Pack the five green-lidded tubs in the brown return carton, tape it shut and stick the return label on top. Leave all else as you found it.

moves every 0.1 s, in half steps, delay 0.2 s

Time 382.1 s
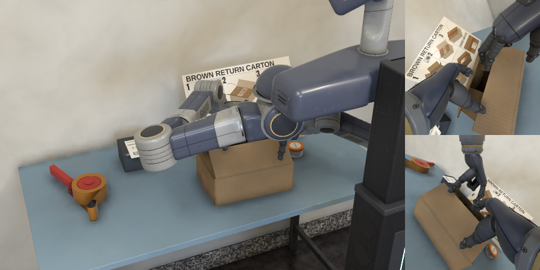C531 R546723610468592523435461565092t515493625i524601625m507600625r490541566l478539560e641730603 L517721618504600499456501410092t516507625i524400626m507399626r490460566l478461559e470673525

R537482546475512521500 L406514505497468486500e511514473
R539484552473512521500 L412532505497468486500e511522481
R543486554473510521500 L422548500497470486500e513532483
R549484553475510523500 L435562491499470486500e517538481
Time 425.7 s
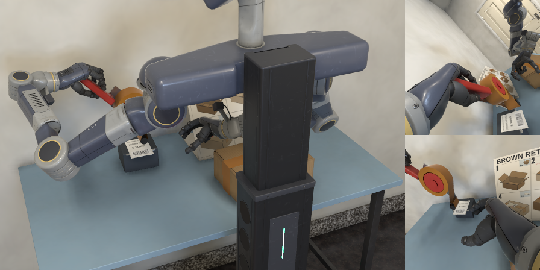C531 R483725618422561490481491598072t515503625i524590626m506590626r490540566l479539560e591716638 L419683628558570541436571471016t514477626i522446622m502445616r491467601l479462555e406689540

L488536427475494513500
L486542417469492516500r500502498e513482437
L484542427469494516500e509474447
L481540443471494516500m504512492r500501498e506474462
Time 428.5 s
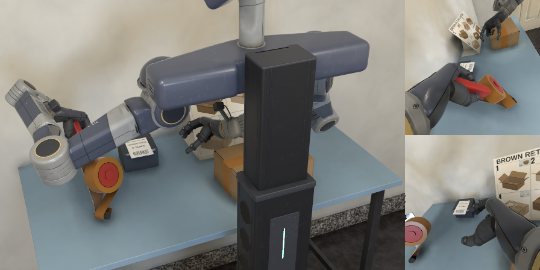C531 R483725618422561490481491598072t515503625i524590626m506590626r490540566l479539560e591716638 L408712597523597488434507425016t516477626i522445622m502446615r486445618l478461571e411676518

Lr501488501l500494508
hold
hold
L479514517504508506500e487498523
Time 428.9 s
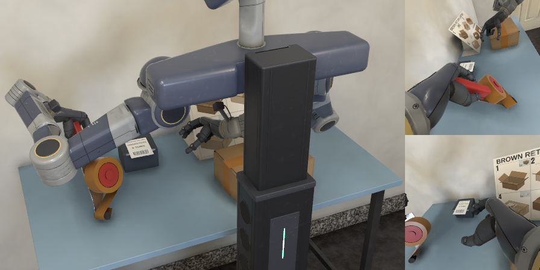C531 R483725618422561490481491598072t515503625i524590626m506590626r490540566l479539560e591716638 L408712597523597488434507425016t516476626i522445622m502446615r487428622l477455581e411676518

L456530536509516512500e476498545
L450536545509518514500e475502555
L452540543509516514500e479506555
L458546540509516512500e485510551
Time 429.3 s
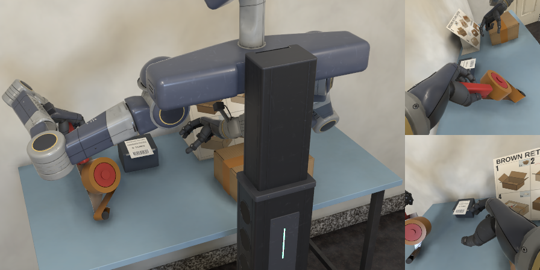C531 R483724618422561491481491598072t515503625i524590626m506590626r490540566l479539560e591716638 L401717602517598490428505431016t518476626i522445622m502446615r487426622l477454583e408676523

L460550540509514512500t497463486r501493500l500491507
L462556540509508510500t494464487i497517492l502491507
L464562536506504508500t492466487l502490506
L470562532l501494505
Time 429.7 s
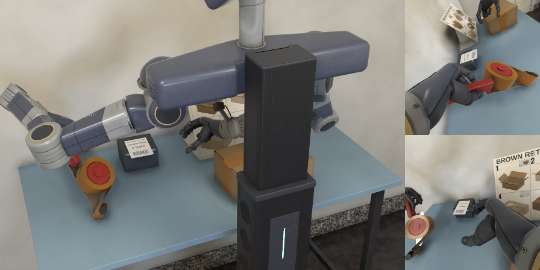C531 R483724618422561491481491598072t515503625i524590626m506590626r490540566l479539560e591716638 L391727612509599492421502439014t524474625i522443623m502446615r487423622l473450589e403677537

L476562529t492466488l502497503e500518546
L477566525t492467488l502499503e503518548
L479568523e507522550
L483570519e511524550
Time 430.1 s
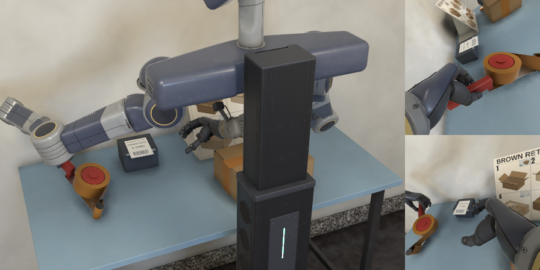C531 R483724618422561490481491598072t515503625i524590626m506590626r490540566l479539560e591716638 L384742618508599493420502440014t522474625i518443622m502446616r486419622l475442595e403682548

L487568515e513522549
L493548510
L498526504
L502510500
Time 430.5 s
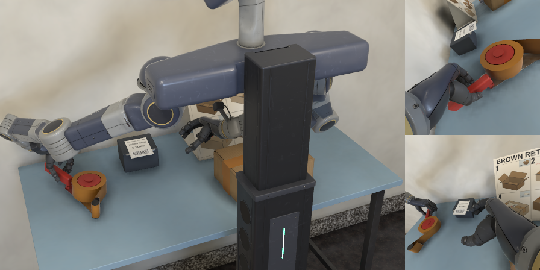C531 R483724618422561490481491598072t515503625i524590626m506590626r490540566l479539560e591716638 L380758622508599493420502440014t521474626i518443622m502446616r486419622l476442597e404687560

hold
L502500498502500502500
hold
hold
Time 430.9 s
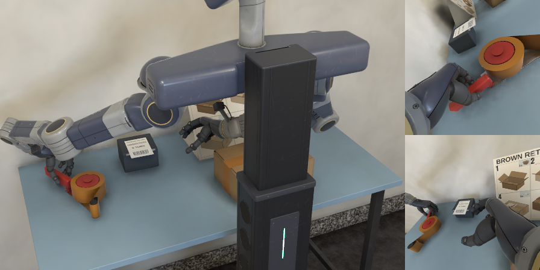C531 R483724618422561491481491598072t515503625i524590626m506590626r490540566l479539560e591716638 L380760623507600494420502440014t521474626i518444622m502446615r486419622l476442597e405688563

L502502498t496474493i502513495m503509494r501500500l500498502
Lt498491498i501504498m501503498l500499501
Lt500501500i500499500m499499500r500499500l500500499
Lt499502499i499498500m498498500r499498500l500499499
Lt499503500i499497501m499497501r499496500l500498500
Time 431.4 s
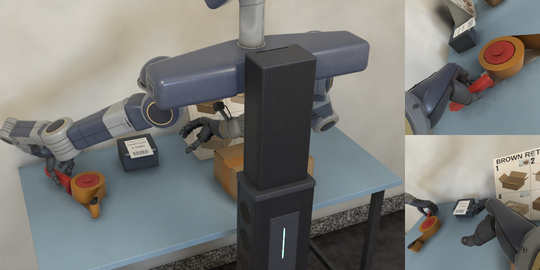C531 R483724618422561490481491598072t515503625i524590626m506590626r490540566l479539560e591716638 L380760623507600494420502440015t522475626i519444622m504446615r487419622l476440598e405688563

Lt499503500i499496501m499496501r500495500l500496501
Lt497507499i501487502m498487505r501494500l500492507
Lt495505499i502488502m499486506r502497500l498489509
Lt495502499i503491502m502488507r502502500l498492508
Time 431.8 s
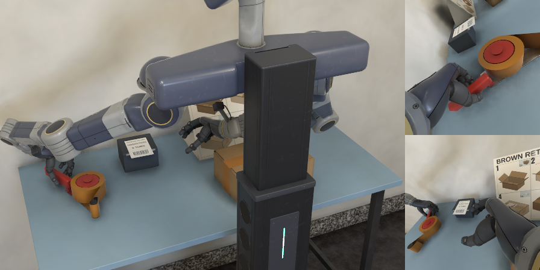C531 R483725618422561490481491598072t515503625i524590626m506590626r490540566l479539560e591716638 L380760623506600494420502440024t521479626i517439623m502442616r485414622l476438598e405688563

Lt497499500i502496501m502495504r501506500l498493505
Lt498498500m502497503r501507500l499498502
Lm501498501r500507500l499497501
L502488500i501499500m501498501r500506500
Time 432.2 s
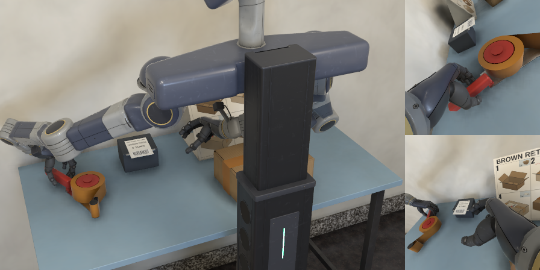C531 R483724618422561490481491598072t515503625i524590626m506590626r490540566l479539560e591716638 L380760623506600494420502440039t516482625i520427625m502428624r487414622l474427608e405688562

L502452500r500506500
L504416498
L504400498r500503500e482456471
L502404498
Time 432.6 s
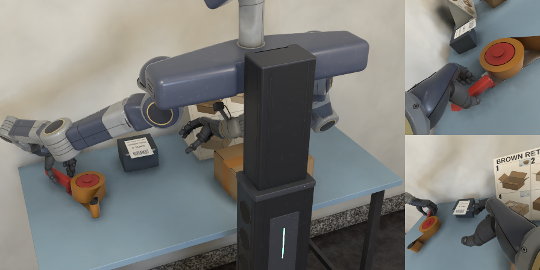C531 R483725618422561490481491598072t515503625i524590626m506590626r490540566l479539560e591716638 L380756623506600494420502440040t515481625i521426625m504426625r487422622l473424609e404687561

L502440498
L504480500
hold
hold
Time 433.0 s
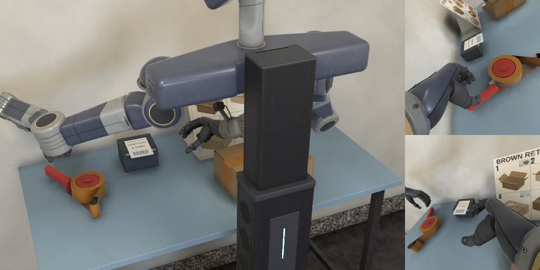C531 R483724618422561490481491598072t515503625i524590626m506590626r490540566l479539560e591716638 L380737623506600494420501440040t515481625i521426625m504426625r487425622l473424609e401679555

B500499500
B498492501
B493480502
B489466503
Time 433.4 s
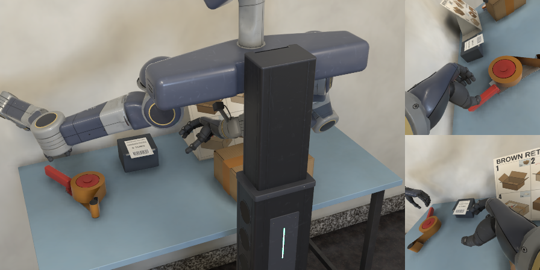C531 R483725618422561490481491598072t515503625i524590626m506590626r490540566l479539560e591716638 L380737623507600494420502440040t515481625i521426625m504426625r487425622l473424609e402679555

B485455504
B483448505
B483446506
B484448506
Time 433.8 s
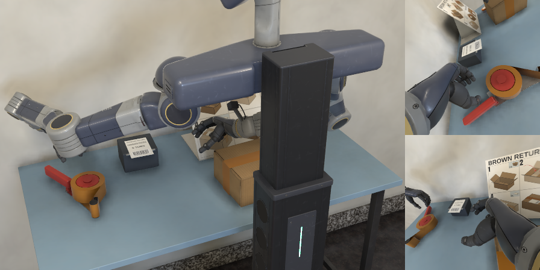C531 R497724618422561490480491598072t515503625i524590626m506590626r490540566l479539560e605715640 L393738622507600494421502439040t515481625i521426625m504426625r487425622l473424609e416679554

B485455505
B488465503
B493477502
B496490501
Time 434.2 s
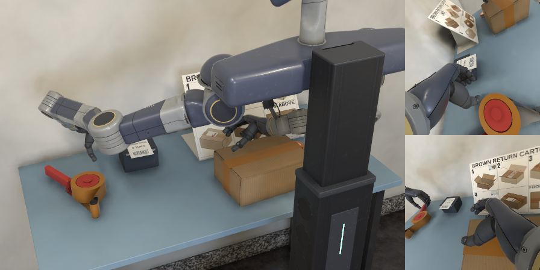C531 R520724619422561488479491597072t515503625i524590626m506590626r490540566l479539560e627716642 L417737621506600494422501438040t515481625i521426625m504426625r487425622l473424609e440679554

B492496502
L494504496500500500500 B480493504
B467486507
B456480509
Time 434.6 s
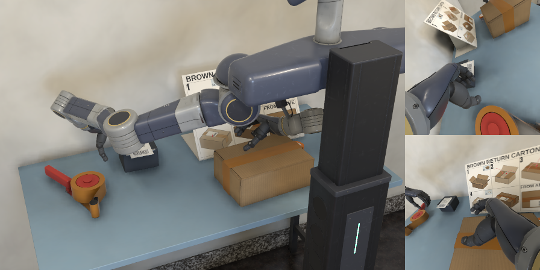C531 R527725618422562488478492597072t515503625i524590626m506590626r490540566l479539560e635716640 L423738620507600494422502437040t515481625i521426625m504426625r487425622l473424609e449679550

B450477511
B449477511
B453480510
B460483508
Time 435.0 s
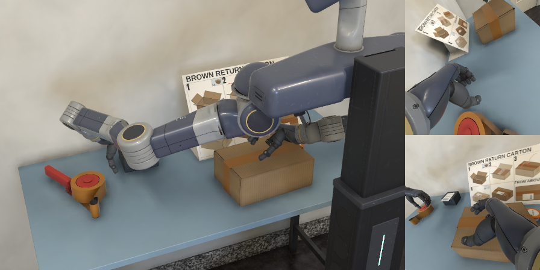C531 R540724603422561486475491596072t515503625i524590626m506590626r490540566l479539560e646716630 L436737602506600495424501435040t515481625i521426625m504426625r487425622l473424609e461679535

B472488506
B486494503
hold
hold
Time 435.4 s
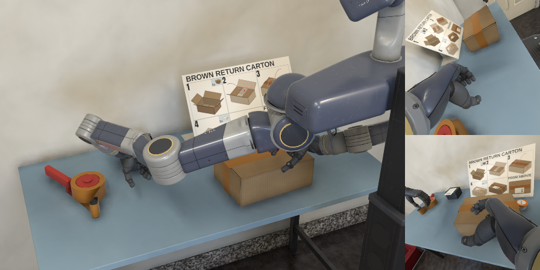C531 R553724588423561484473491596072t515503625i524590626m506590626r490540566l479539560e658716618 L450737584506600495425501433040t515481625i521426625m504426625r487425622l473424609e477679519

hold
hold
hold
hold
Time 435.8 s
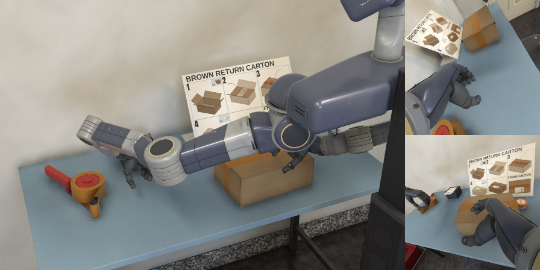C531 R552725589423561484473491596072t515503625i524590626m506590626r490540566l479539560e658716618 L449738585507600494425501433040t515481625i521426625m504426625r487425622l473424609e477679519

hold
hold
L501502512510490497500
L503504522522478497500
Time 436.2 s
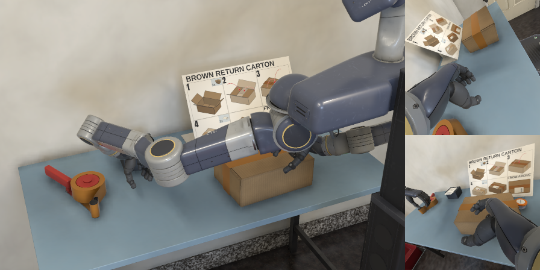C531 R553724588423561484473491596072t515503625i524590626m506590626r490540566l479539560e658716618 L449737584506600495425501433040t515481625i521426625m504426625r487425622l473424609e477679519

L503506526526474497500
L501506528526474495500
L502506530526474495500
L502508530524474497500
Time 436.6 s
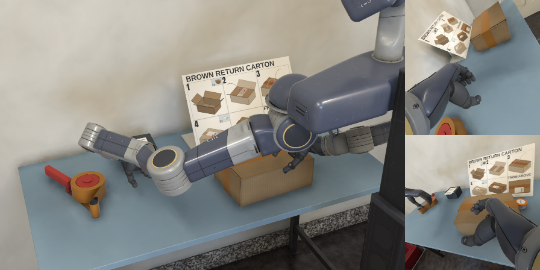C531 R553724588423561484473491596072t515503625i524590626m506590626r490540566l479539560e658716618 L449739589508599508435512425040t515481625i521426625m504426625r487425622l473424609e479684515

L503508528524474497500
L503506528526474495500e525540479
L504508530526474495500e527540485
L504508530524474497500
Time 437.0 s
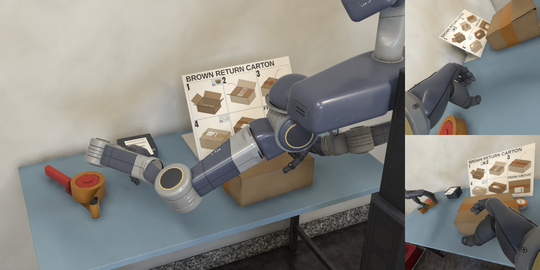C531 R553725588423561484473491596072t515503625i524590626m506590626r490540566l479539560e658716618 L449741597508596528451529417040t515481625i521426625m504426625r487425622l473424609e484693510

L504508530524474497500
L506508530526474495500
L506508530526474495500
L504510530526474497500
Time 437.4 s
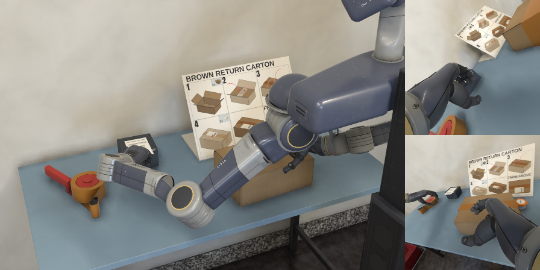C531 R553724588423561484473491596072t515503625i524590626m506590626r490540566l479539560e658716618 L449743605504588547470546417040t515481625i521426625m504426625r487425622l473424609e491703507

L504508530526474497500
L506508530524474497500
L506508530524474497500e545540516
L506508532524474497500
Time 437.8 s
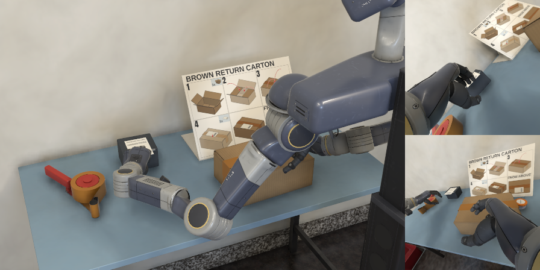C531 R553724588423561484473491596072t515503625i524590626m506590626r490540566l479539560e658716618 L449745613495576565490565424040t515481625i521426625m504426625r487425622l473424609e503717509

L506508532524474497500
L506510534526474495500
L506510534526474495500
L506510532522476497500
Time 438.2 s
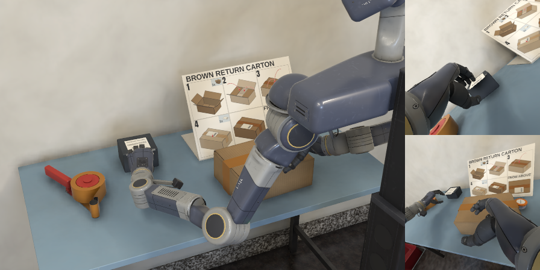C531 R553724588423561484473491596072t515503625i524590626m506590626r490540566l479539560e658716618 L449746620484565575504576435040t515481625i521426625m504426625r487425622l473424609e511723513

L505506518514484497500
hold
hold
hold
